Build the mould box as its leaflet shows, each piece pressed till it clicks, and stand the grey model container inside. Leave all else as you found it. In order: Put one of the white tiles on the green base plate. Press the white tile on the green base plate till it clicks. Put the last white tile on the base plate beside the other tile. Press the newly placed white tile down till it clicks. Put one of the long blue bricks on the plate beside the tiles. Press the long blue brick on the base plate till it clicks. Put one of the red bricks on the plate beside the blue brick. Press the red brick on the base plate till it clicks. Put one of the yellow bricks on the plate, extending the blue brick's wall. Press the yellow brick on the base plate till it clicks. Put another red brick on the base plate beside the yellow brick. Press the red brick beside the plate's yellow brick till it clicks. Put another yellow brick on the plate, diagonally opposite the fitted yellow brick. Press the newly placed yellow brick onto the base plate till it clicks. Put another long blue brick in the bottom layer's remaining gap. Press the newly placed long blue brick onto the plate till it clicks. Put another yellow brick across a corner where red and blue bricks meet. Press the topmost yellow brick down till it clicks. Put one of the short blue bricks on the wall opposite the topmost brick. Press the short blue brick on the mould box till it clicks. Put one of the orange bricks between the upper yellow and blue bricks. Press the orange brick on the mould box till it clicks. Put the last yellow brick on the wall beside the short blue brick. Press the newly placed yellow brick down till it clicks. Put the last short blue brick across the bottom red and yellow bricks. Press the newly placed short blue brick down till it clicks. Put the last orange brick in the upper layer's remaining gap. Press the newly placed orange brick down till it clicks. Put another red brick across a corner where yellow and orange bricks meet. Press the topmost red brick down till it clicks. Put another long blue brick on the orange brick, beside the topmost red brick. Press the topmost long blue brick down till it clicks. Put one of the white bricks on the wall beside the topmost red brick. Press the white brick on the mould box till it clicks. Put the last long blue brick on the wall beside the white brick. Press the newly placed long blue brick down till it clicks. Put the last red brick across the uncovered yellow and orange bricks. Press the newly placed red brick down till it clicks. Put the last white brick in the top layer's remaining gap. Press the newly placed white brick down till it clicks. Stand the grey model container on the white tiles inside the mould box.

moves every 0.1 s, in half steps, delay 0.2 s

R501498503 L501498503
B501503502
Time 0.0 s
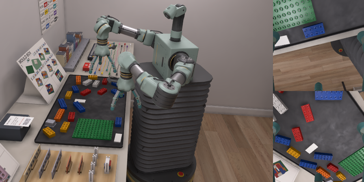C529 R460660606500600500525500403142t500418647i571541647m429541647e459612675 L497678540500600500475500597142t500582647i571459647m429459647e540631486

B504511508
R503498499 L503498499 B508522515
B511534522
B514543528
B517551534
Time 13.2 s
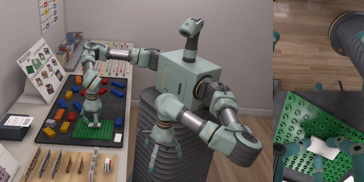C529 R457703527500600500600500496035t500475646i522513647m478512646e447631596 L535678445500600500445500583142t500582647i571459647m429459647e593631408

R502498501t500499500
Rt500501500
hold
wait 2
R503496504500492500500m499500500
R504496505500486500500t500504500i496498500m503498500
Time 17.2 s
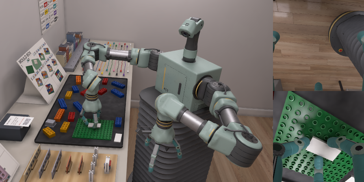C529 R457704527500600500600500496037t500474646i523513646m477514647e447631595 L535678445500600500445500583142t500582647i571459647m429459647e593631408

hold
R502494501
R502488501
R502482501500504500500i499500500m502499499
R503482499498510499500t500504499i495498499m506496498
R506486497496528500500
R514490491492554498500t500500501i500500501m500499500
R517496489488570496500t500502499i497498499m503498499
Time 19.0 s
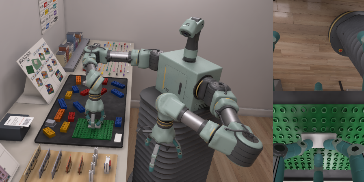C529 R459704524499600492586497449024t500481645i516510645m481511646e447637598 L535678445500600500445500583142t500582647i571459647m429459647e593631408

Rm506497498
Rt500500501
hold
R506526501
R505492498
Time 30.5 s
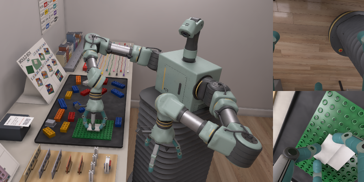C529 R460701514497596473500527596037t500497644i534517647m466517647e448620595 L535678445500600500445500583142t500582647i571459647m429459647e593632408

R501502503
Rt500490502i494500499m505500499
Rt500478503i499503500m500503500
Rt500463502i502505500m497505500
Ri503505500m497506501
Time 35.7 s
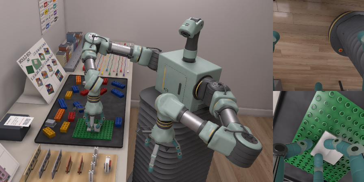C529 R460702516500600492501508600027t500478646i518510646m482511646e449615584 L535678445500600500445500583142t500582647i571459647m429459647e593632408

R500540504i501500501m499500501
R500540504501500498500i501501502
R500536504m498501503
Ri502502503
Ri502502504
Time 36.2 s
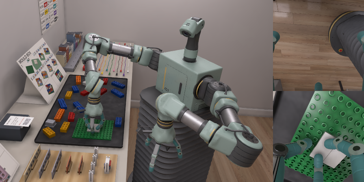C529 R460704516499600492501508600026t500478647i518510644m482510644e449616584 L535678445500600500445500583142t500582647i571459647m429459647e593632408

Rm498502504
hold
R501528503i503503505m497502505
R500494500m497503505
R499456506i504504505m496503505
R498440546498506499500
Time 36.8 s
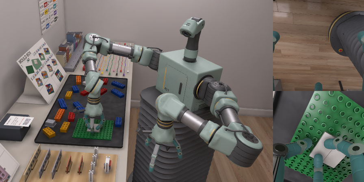C529 R460704516499600493501507600025t500478647i518510645m482510645e449616583 L535678445500600500445500583142t500582647i571459647m429459647e593632408

R499434597498512499500t500497500i504503501m496503501
R499454644500516500500t500489500i508504498m491505498
R494476666502520501500t500485500i511506498m489506498
R487492674503522499500i510505498m490505498
R485498673504522497500m494503499e544536677
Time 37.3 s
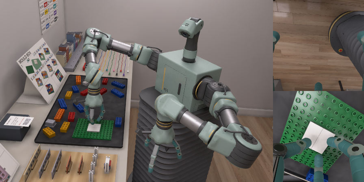C529 R459695531499600493507507599041t500472647i524515648m475515648e451611604 L535678445500600500445500583142t500582647i571459647m429459647e593632408

R490498673504522497500e559558680
R498498675505522498500e574576677
R507498676504522500500e593582671
R515498677504522500500
R527498675504520500500
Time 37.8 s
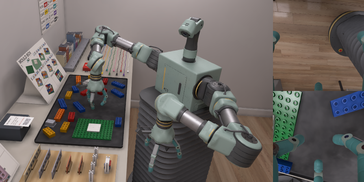C529 R456694566499600494523506597059t500463647i533519647m467519647e464622642 L534678445500600500445500583142t500582647i571459647m429459647e593632408

R538498672505520498500
R551500669505520498500
R560498665505520498500
R570498663505520498500
R578498661505520498500
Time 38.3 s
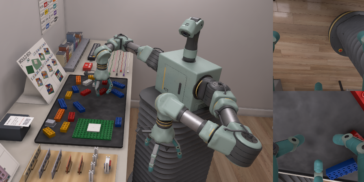C529 R462694602499600496537504593059t500463647i533519647m467519647e494645670 L534678445500600500445500583142t500582647i571459647m429459647e593632408

R582496661505520498500e689530548
R582496657505518498500e686510533
R575496646505516498500e667498518
R563498628505514498500e639488508
R544506591505510498500
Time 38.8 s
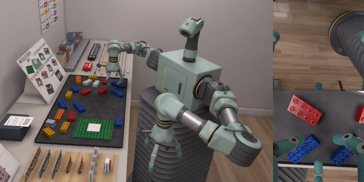C529 R477695634499600498549502587059t500463647i533519647m467519647e533653680 L535678445500600500445500583142t500582647i571459647m429459647e593632408

R527516555
R512516524
R506510510
hold
hold
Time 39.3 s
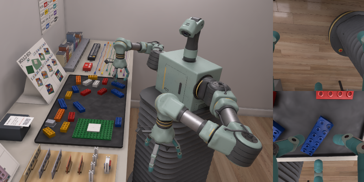C529 R484697648500600500554500584059t500463647i533519647m467519647e546652680 L534678445500600500445500583142t500582647i571459647m429459647e593632408

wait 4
R501498498
hold
hold
hold
R503504499500502500500
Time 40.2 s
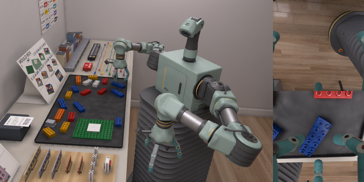C529 R484697648500600500554500584059t500463647i533519647m467519647e546652680 L534678445500600500445500583142t500582647i571459647m429459647e593632408

R504512497500504500500
R504524497
R503532499
R503532499e505508498
R502528501e507504499
Re504500500
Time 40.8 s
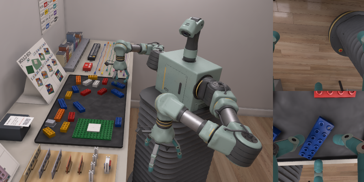C529 R485702648500600500555500583059t500463647i533519647m467519647e546654679 L534678445500600500445500583142t500582647i571459647m429459647e593632408

R503508499
hold
Rt500505500i496497500m504498500
Rt500513500i489493500m511494500
Rm511494500
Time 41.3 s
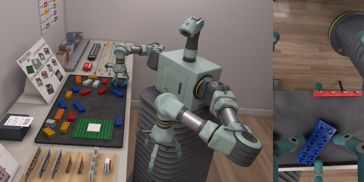C529 R485705648500600500555500583059t500463647i533519647m467519647e547654679 L534678445500600500445500583142t500582647i571459647m429459647e593632408

Rt500512500i489494500m511494500
Rt500502498i498498498m502498498
R502498501t500506496i495495496m504495496
Rt500508495i493493495m506493495
Ri494494497m505494497
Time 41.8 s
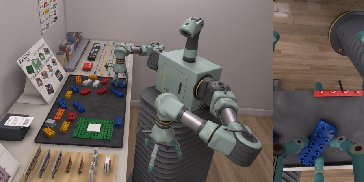C529 R485705648500600500555500583041t500471648i524515647m476515647e547654679 L535678445500600500445500583142t500582647i571459647m429459647e593632408

Rt500510497i495494498m505494498
Ri498494499m503494499
hold
Ri495495498m505495498
hold
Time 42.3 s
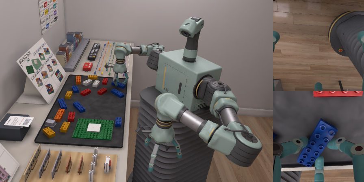C529 R485705648500600500555500583036t500471646i520514645m479514645e547654679 L534678445500600500445500583142t500582647i571459647m429459647e593632408

R500478496
R497444489
R482428461499496502500
R462436419499490502500e397474507
R441460381498484499500e344492495
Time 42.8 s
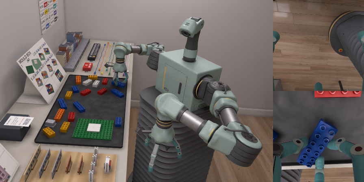C529 R484700647500600500555500583035t500471646i519514645m480514645e544651680 L534678445500600500445500583142t500582647i571459647m429459647e593632408

R426480357498482499500e310494479
R422490348498482499500e299488462
R423494346499482502500
R431494344499482502500
R437494340499482502500
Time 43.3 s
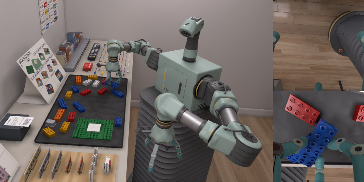C529 R471694622500600499546500589035t500471646i519514645m480514645e509648676 L534678445500600500445500583142t500582647i571459647m429459647e593632408

R449496335497482501500
R458496331497482501500
R472498329496480500500
R483498326495480502500
R498498325495480502500e385438333
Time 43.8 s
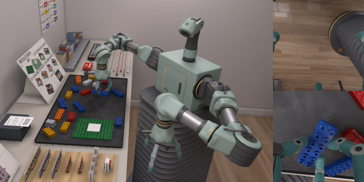C529 R459693589500600500534500594035t500471646i519514645m480514645e473630654 L534678445500600500445500583142t500582647i571459647m429459647e593632408

R510500322496480500500e399448327
R521500323496478500500
R532498324496478500500
R539498328496478500500
R543498328496478500500
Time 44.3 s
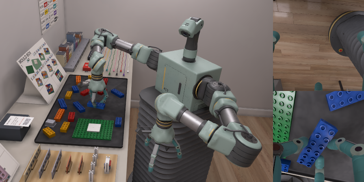C529 R459694554500600499519501598035t500471646i519514645m480514645e453619619 L534678445500600500445500583142t500582647i571459647m429459647e593632408

R540498338496478500500
R535498353497480501500
R525502384497484501500
R517508421
R510514455
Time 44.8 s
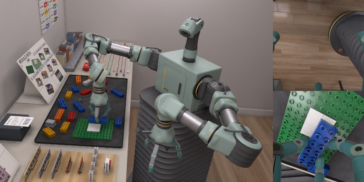C529 R466694520500600498505502600035t500471646i519514645m480514645e448618586 L535678445500600500445500583142t500582647i571459647m429459647e593632408

R504514480
R501512494498498499500
hold
hold
hold
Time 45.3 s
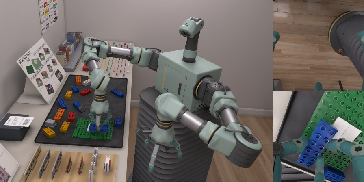C529 R468696512500600497501503600035t500471646i519514645m480514645e448620580 L535678445500600500445500583142t500582647i571459647m429459647e593632408

hold
hold
hold
R500496504
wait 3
R502500501
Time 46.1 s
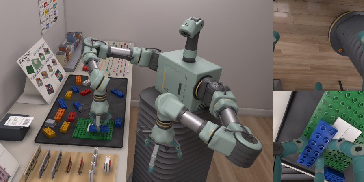C529 R468696512500600497501503600035t500471646i519514645m480514645e448620580 L535678445500600500445500583142t500582647i571459647m429459647e593632408

R501504498500502500500
R501512498
R502520501
R501524503
R502524505
R500520504
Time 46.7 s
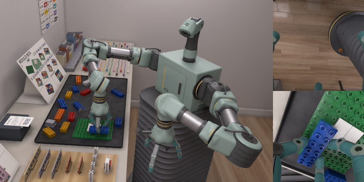C529 R468699512500600497502503600035t500471646i519514645m480514645e448622579 L535678445500600500445500583142t500582647i571459647m429459647e593632408

R501516503
R501510503
R501508503t500507498i497496498m503496498
Rt500502500i499499500m501499500
Rt500499500i501500500m499500500
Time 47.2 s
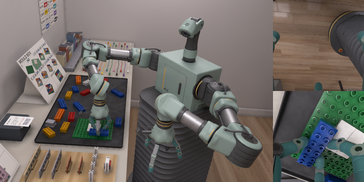C529 R468703512500600497502503600035t500471646i519514645m480514645e448624579 L535678445500600500445500583142t500582647i571459647m429459647e593632408

Rt500498500i502501500m498501500
Rt500497499i504502500m496501500
Rt500496499i505502500m495502500
Rt500496500i507502501m493502501
Rt500498500i506501501
Ri505501501m495501501
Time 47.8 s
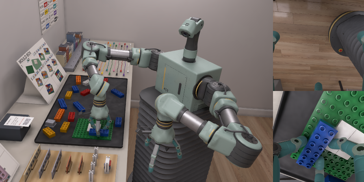C529 R467704512500600497502503600044t500467646i523517645m476516645e448625579 L535678445500600500445500583142t500582647i571459647m429459647e593632408

Ri504500501m497500501
Ri504500501
Ri504500501
hold
Ri503501501
Ri503501501
R501490503
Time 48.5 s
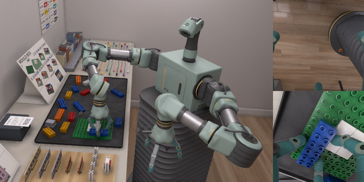C529 R468703512500600497502503600052t500466646i530517646m471517646e448625579 L535678445500600500445500583142t500582647i571459647m429459647e593632408

R501476503i503501501
R502466501t500507500i493496500m507496500
R501464498t500511500i489494499m510494500
R501470494497500501500t500511500i488494499
R501482485495500502500t500502500i495498499m504498499
R500492479493500501500t500505498i492496497m508495497
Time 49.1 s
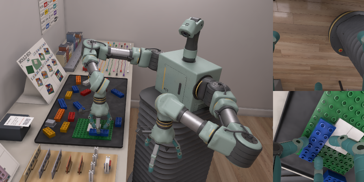C529 R468698512500600496502504600035t500475646i523513647m478513647e448622580 L535678445500600500445500583142t500582647i571459647m429459647e593632408

R500500478493500501500t500500501i499500500m501499500
R499506484494500499500t500504499i496498499m504497499
R500514491t500505499i494497498m506497498
R501524498t500500501i501500500m500500501
R501532503t500502500i498498500m502499500
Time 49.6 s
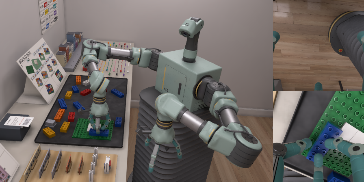C529 R467699508500600492502508600023t500479645i517510645m484509645e448623578 L535678445500600500445500583142t500582647i571459647m429459647e593632408

R503536504t500498501i504502502m495503502
R502544505i504502503m494503503
R500546504t500498501i505504504m493505504
R500542504m492506505
Ri506506506m492507506
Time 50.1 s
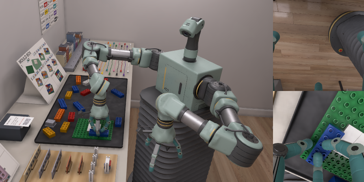C529 R467701508499600491502509600020t500479646i515507642m486507642e448625578 L535678445500600500445500583142t500582647i571459647m429459647e593632408

Ri507507507m491508507
Ri508508507
Ri509508508m490509508
Ri510509508m489509508
R501544507i511509509m488510509
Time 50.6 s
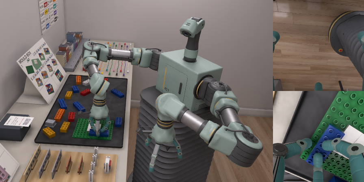C529 R467701507499600492502508600021t500478647i514508643m485508642e448625577 L535678445500600500445500583142t500582647i571459647m429459647e593632408

R503548508i513510509m487511509
Ri514511509m485511509
Ri516509509m484510509
R501548507i517510509m483510509
Rm481510509
Ri519510508m480510508
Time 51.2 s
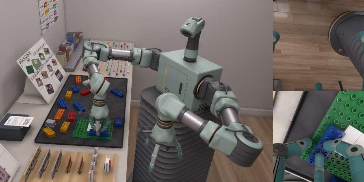C529 R467700507499600492502508600022t500478647i514510645m486510645e448625577 L535678445500600500445500583142t500582647i571459647m429459647e593632408

Ri520510508m479510508
R501528507i521510508m478510508
R502490505i522510508m477510508
R500452513499502497500i524510508m476510508e503466515
R501420532498506499500i523509506m477509506e505444539
R499412570497516501500t500494500i524509501m476509501
R499434613499526502500t500486500i507504496m494503496
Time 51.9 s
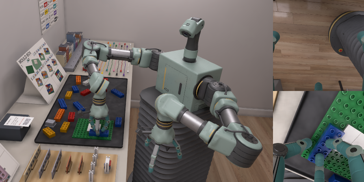C529 R467697507500600493502507600040t500478647i526516652m473516652e449620579 L534678445500600500445500583142t500582647i571459647m429459647e593632408

R495468647502536501500t500486500i498500494m503500494
R491490663503544499500i493498495m507498495
R490498669504548497500i495498497m505498497
R490498669504552497500m503499499
R492498670503554499500
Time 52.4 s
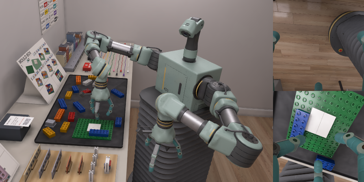C529 R466687532498600493523507597061t500463647i534520647m466520647e450617607 L535678445500600500445500583142t500582647i571459647m429459647e593632408

R493498668503556499500
R494498669504558497500
R495498667504560497500
R495500667504560497500
R495500667504560497500
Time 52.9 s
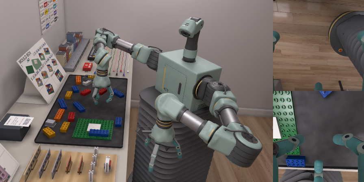C529 R463687567497600495559506581059t500463647i533519647m467519647e464624643 L535678445500600500445500583142t500582647i571459647m429459647e593632408

R497498668504560497500
R499498669504560497500
R499498669504558497500e635586583
R501498670504556497500e633574566
R502498668504556497500e629556555
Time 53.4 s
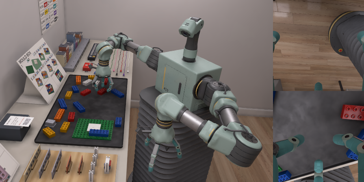C529 R462687601497600497587504549059t500463647i533519647m467519647e492641669 L535678445500600500445500583142t500582647i571459647m429459647e593632408

R503498669505554496500e624522547
R501498670504550497500
R501498670504546497500
R500510654504540497500
R501532627503530499500
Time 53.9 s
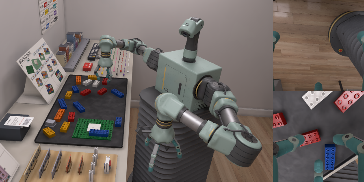C529 R462688635499600499599501514059t500463647i533519647m467519647e518647678 L535678445500600500445500583142t500582647i571459647m429459647e593632408

R499546588503520499500e541520504
R501550550
R500538522
R501524507
hold
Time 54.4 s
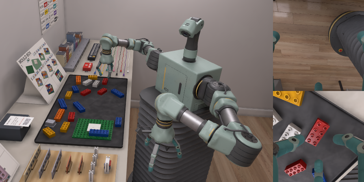C529 R462695656501600499600499496059t500463647i533519647m467519647e527650680 L534678446500600500445500583142t500582647i571459647m429459647e593632408

hold
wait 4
R504496497
hold
hold
hold
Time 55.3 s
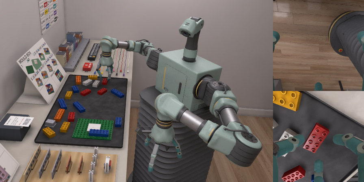C529 R462697656500600500600500496059t500463647i533519647m467519647e527651679 L534678445500600500445500583142t500582647i571459647m429459647e593632408

R503504499
R504512500
R504522500
R504530500
R503530499
R503526499
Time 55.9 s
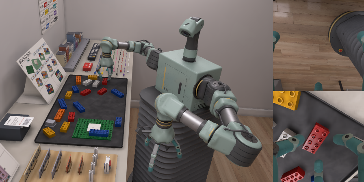C529 R462700656500600500600500496059t500463647i533519647m467519647e527652679 L534678445500600500445500583142t500582647i571459647m429459647e593632408

R503516499
hold
hold
Rt500505500i496498500m504497500
Rt500513500i490494500m510494500
